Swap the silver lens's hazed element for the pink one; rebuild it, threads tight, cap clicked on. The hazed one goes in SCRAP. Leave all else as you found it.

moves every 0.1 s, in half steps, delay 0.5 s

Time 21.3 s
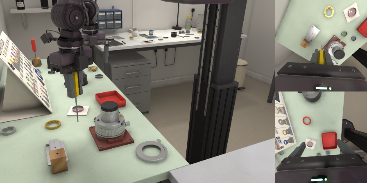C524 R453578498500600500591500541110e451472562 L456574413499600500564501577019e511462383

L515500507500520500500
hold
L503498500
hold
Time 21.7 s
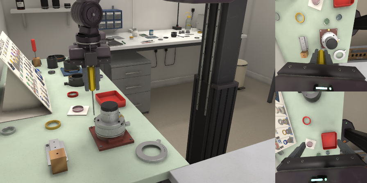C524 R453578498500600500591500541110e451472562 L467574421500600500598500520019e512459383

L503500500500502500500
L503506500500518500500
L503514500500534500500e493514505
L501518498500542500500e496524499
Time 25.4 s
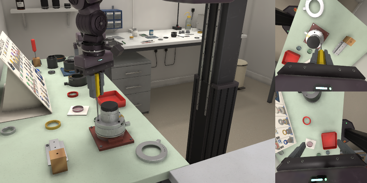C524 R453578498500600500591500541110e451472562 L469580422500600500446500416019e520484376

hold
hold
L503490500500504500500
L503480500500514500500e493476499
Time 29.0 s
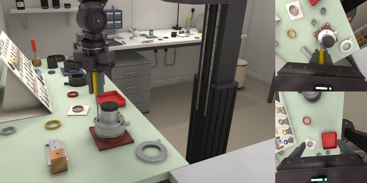C524 R453578498500600500591500541110e451472562 L469578422500600500596500473019e510460384

L503502500500406500500
L503502500500386500500
L503502500502384501500
L503502500502384501500
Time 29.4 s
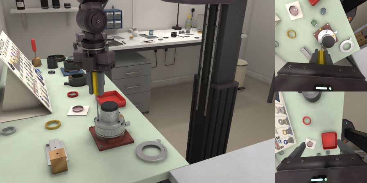C524 R453578498500600500591500541110e451472562 L469578422500600500596500473019e510460383

L501502498500382500500
L501502498500382500500
L503502500500382500500
L503502500500382500500e509526495
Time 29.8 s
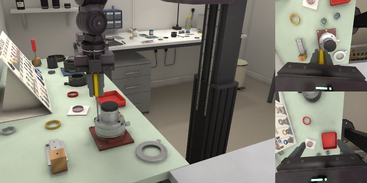C524 R453578498500600500591500541110e451472562 L468579422500600500595500532019e512466381

L501502498500382500500
L501502498500382500500
L504502498499384502500
L504502498499384502500
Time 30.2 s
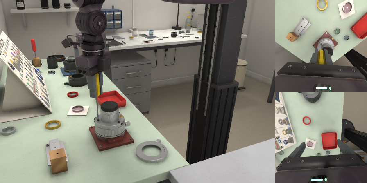C524 R453578498500600500591500541110e451472562 L468579422500600500535500594019e515474378

L504502498500382500500e510526497
L502502497500382500500e503510500
L503502500500382500500e499502502
L503502500499382502500e499502502
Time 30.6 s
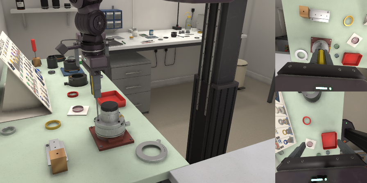C524 R453578498500600500591500541110e451472562 L468579422501600500448501585019e517480377

L503502500499382502500e499502502
L503502500500384500500e499502502
L503502500500384500500e499502502
L503500500500382500500e499502502
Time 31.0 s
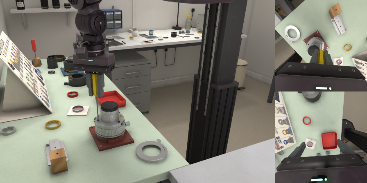C524 R453578498500600500591500541110e451472562 L468579422500600500401500513019e519484376

L503500500500382500500e495496503
L503500500500384500500
L503500500499392502500
L503500500499432502500
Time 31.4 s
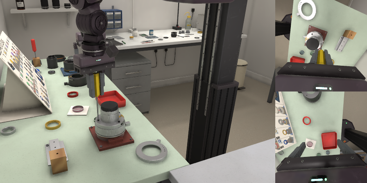C524 R453578498500600500591500541110e451472562 L469579422500600500428500430019e520484376

hold
L503500500500496500500
L503500500500500500500
hold
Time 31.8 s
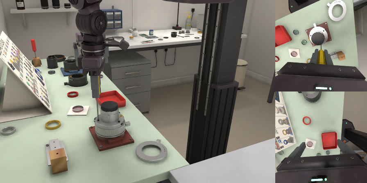C524 R453578498500600500591500541110e451472562 L469579422500600500510500400019e520485376

L503490500500504500500e494486501
L503480500500516500500e490468500
L503482500500556500500e485462503
L503494500500596500500e486468504
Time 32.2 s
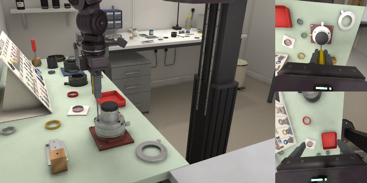C524 R453578498500600500591500541110e451472562 L469579422500600500539500408019e521487376

L503498500500612500500
L501498498500614500500
L501500498500614500500e489476507
L503500500500616500500
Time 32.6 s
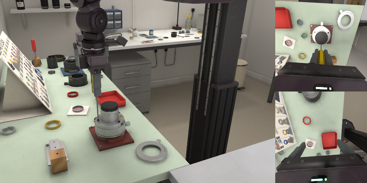C524 R453578498500600500591500541110e451472562 L469577422500600500534500406019e520484375

L503500500500616500500
L502500501500616500500
L500498500502616501500
L503498500502616501500
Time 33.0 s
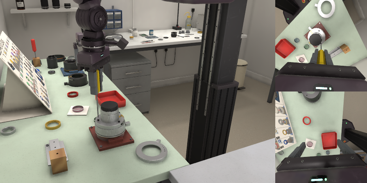C524 R453578498500600500591500541110e451472562 L469577422500600500456500410019e518478376

L502498501499616502500
L502500501499614502500e482470519
L502500501500616500500
L503498500500616500500
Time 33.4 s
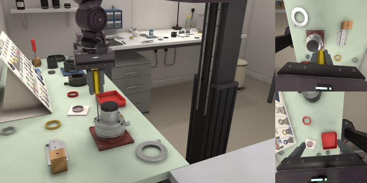C524 R453578498500600500591500541110e451471562 L469577422501600500403500478019e516472377

L503498500500616500500
L504500501500616500500e491490511
L503498500500616500500e495496506
L503500500500616500500e498504503
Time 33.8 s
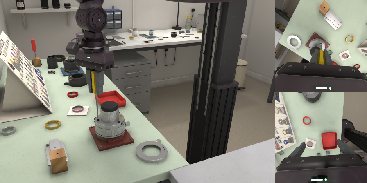C524 R453578498500600500591500541110e451472562 L468577422500600500421500562019e513466380

L503500500500616500500e499502502
L504498501501616498500e498500503
L504498501501616498500e500504497
L504500501500616500500e500508497
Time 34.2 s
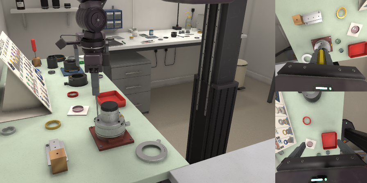C524 R453578498500600500591500541110e451472562 L468577422500600499499501600019e511461382

L503500500502616501500e498500503
L503500500500608500500
L503498500500566500500
L503498500500522500500
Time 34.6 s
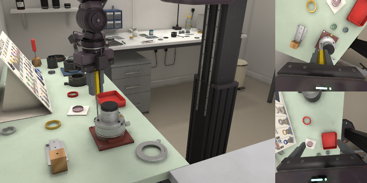C524 R453578498500600500591500541110e451472562 L468577422500600500577500564019e511461383

hold
hold
L504508498
L503514500500492500500
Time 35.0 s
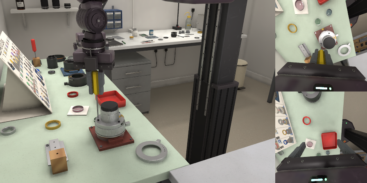C524 R453578498500600500591500541110e451472562 L469578422500600500598500482019e511460383

L503508500500450500500
L503502500500406500500
L503502500502386501500
L503502500502384501500
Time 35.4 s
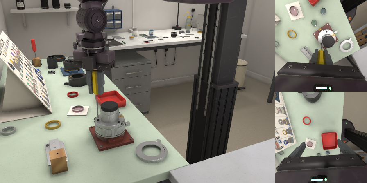C524 R453578498500600500591500541110e451472562 L469578422500600500596500473019e510459384

L503502500500384500500
L501502498500382500500
L501502498500382500500
L501502498500382500500e507528495
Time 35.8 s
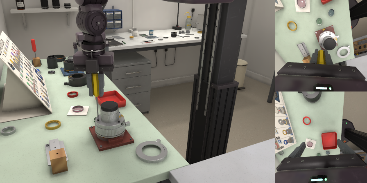C524 R453578498500600500591500541110e451472562 L468579422500600500600500510019e511464382

L503502500500382500500
L503502500499382502500
L504502498500382500500
L502500497502382501500
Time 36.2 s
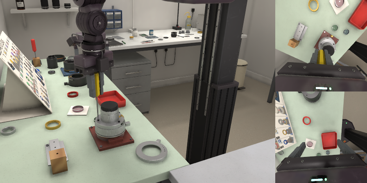C524 R453578498500600500591500541110e451472562 L468579422500600500555500583019e514471379

L504502498500382500500e510524497
L503502500500382500500
L503500500500382500500
L503500500500382500500e498506503
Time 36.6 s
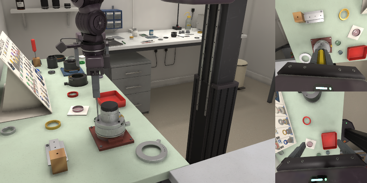C524 R453578498500600500591500541110e451472562 L468579422500600500469500595019e517478377

L503500500500382500500e495498503
L503502500500384500500e495498503
L503500500500384500500
L503500500500384500500e498502503
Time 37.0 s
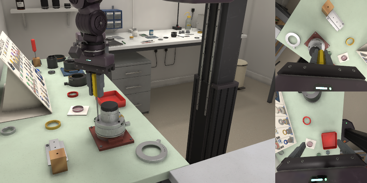C524 R453578498500600500591500541110e451472562 L469579422500600500406500535019e519483376

L503500500500384500500e498502503
L503502500500382500500e495496503
L503500500500382500500
L503500500500392500500e500512503
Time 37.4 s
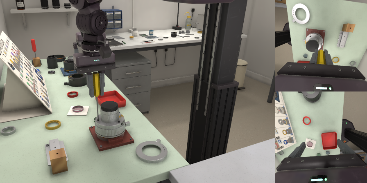C524 R453578498500600500591500541110e451472562 L469579422500600500415500448019e520484375

L503500500500434500500
L503500500500476500500
hold
hold
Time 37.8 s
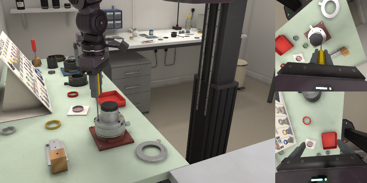C524 R453578498500600500591500541110e451472562 L469579422500600500488500401019e520484376

L503490500500506500500
L503480500500516500500
L503482500500554500500
L503492500500596500500
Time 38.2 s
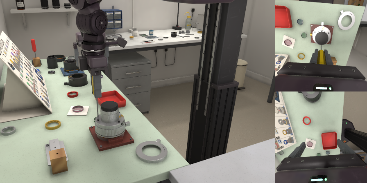C524 R453578498500600500591500541110e451472562 L469579422500600500539500408019e520486376

L503498500500614500500e489476504
L503500500500614500500
L500500500499616502500
L502500501500616500500e487474507
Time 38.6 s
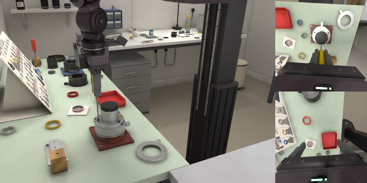C524 R453578498500600500591500541110e451472562 L469577422500600500534500406019e520485375

L501498498500616500500
L501498498502616501500
L503500500502616501500e488472509
L503500500500616500500
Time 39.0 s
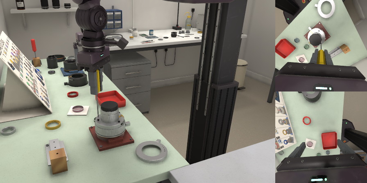C524 R453578498500600500591500541110e451472562 L469577422500600500456500410019e519480375

L502498501500614500500
L502498501500614500500
L502498501499616502500e485468516
L503500500500616503500
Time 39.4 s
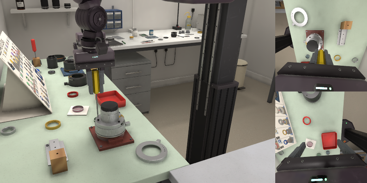C524 R453578498500600500591500541110e451472562 L468577422500600500403500478019e517475376

L504500501500616500500
L504500501500616500500
L502498501500616500500e491488511
L503498500500616500500e498502503
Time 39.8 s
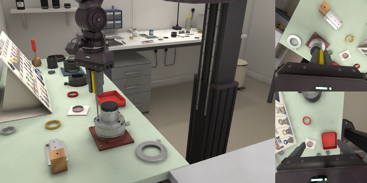C524 R453578498500600500591500541110e451472562 L468577422501600500421500562019e514468379

L503500500500616500500e498504503
L503500500500616500500e496502505
L504498501500616500500e499504502
L504498501500616500500e498500503
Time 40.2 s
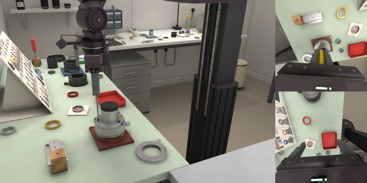C524 R453578498500600500591500541110e451472562 L468577422500600500499500600019e512462382

L503500500500616500500e496498505
L503500500501608498500
L504500498501566498500
L503498500500522500500
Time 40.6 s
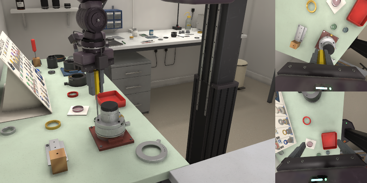C524 R453578498500600500591500541110e451472562 L468577422500600500577500564019e511461382

hold
L503498500
hold
L501506498
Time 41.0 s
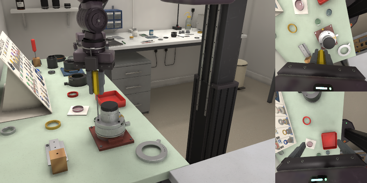C524 R453578498500600500591500541110e451472562 L469578422500600500598500482019e511460383

L501512498500492500500
L503510500500450500500
L503502500500406500500
L503502500500388503500
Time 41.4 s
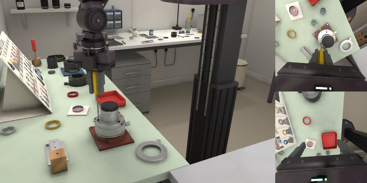C524 R453578498500600500591500541110e451472562 L469578422500600500596499473019e510459384

L503502500502384501500
L501502498500382500500
L501502498500382500500
L501502498500382500500
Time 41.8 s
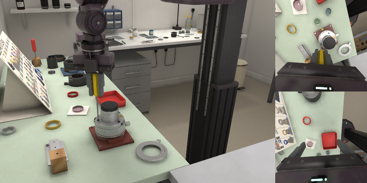C524 R453578498500600500591500541110e451472562 L468579422501600500600499499019e510462383

L501502498500382500500
L501502498499382502500
L503502500499382502500e508524496
L502502497502382501500
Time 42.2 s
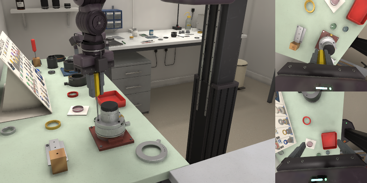C524 R453578498500600500591500541110e451472562 L468579422500600500564500577019e513469379

L501502498500384500500
L501502498500384500500
L503500500499382502500
L504502498499382502500e506518499
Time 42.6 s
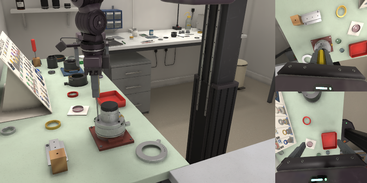C524 R453578498500600500591500541110e451472562 L468579422501600500479500598019e516477377

L501502498500384500500e499502502
L501502498500384500500e499502502
L503500500499384502500e498502503
L503500500499384502500e499502502
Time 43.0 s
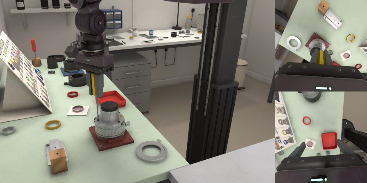C524 R453578498500600500591500541110e451472562 L468579422501600500411500545019e519482376

L503502500500382500500e495496503
L503500500500382500500
L503500500500384500500e495498503
L503502500500384500500
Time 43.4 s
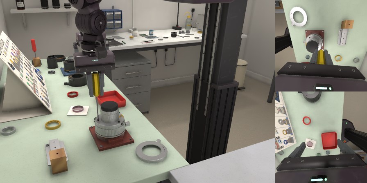C524 R453578498500600500591500541110e451472562 L469579422500600500409500458019e520484376

L503502500500392500500
L503502500500432500500
L503502500500476500500
hold
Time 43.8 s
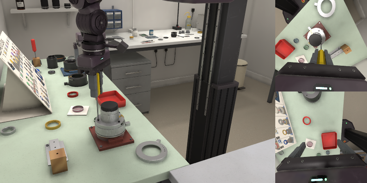C524 R453578498500600500591500541110e451472562 L469579422500600500476500403019e520485376

hold
L503490500500506500500e494486501
L504480498500516500500e496482499
L504482498500556500500e494482501
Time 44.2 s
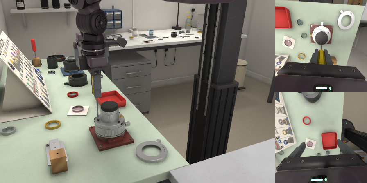C524 R453578498500600500591500541110e451472562 L469579422500600500539500408019e520487376

L503492500500596500500e489480504
L502498501499612502500e489478504
L502500501500616500500
L500500500500616500500
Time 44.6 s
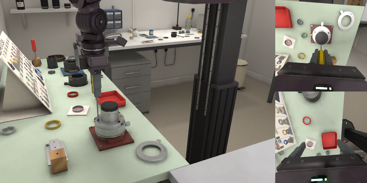C524 R453578498500600500591500541110e451472562 L469578422500600500536500407019e520486375

L501500498500616500500e487474507
L503498500500616500500
L503498500500616500500
L503498500502616501500e488474509
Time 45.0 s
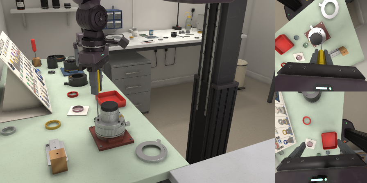C524 R453578498500600500591500541110e451472562 L469577422500600500467500406019e519481375

L502498501502616501500
L500500500500616500500
L503500500500614500500e484472518
L502498501500614500500
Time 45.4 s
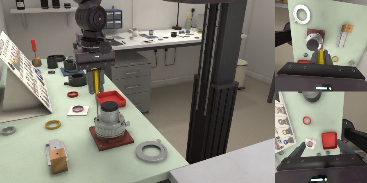C524 R453578498500600500591500541110e451472562 L469577422500600500406500467019e517476376

L502498501500616500500
L503500502502616501500
L504500501502616501500
L503498500500616500500e491484511
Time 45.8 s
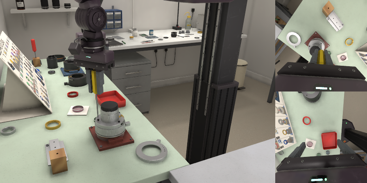C524 R453578498500600500591500541110e451472562 L468577422501600500415500553019e515470378

L503498500500616500500e495498506
L503500500500614500500e496498505
L503500500502614501500e499502502
L504498501502616501500e500504500
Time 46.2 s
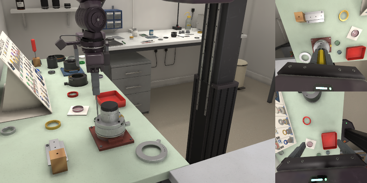C524 R453578498500600500591500541110e451472562 L468577422500600500488500599019e512463381

L506500499500616500500e500504500
L504500498500616500500e499502502
L503498500500608500500
L503498500500568500500
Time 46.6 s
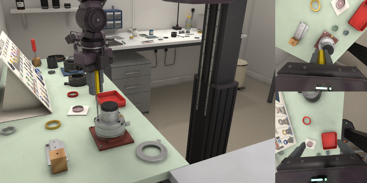C524 R453578498500600500591500541110e451472562 L468577422500600500569500572019e511461383

hold
hold
L503498500500500500500
L503500500
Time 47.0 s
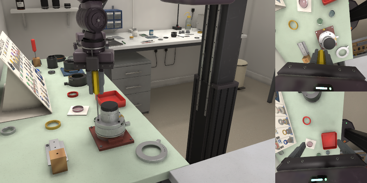C524 R453578498500600500591500541110e451472562 L469577422500600500600500492019e512461382

L503506500
L503512500499492502500
L503510500499452502500
L503502500500410500500
L501500498502392501500
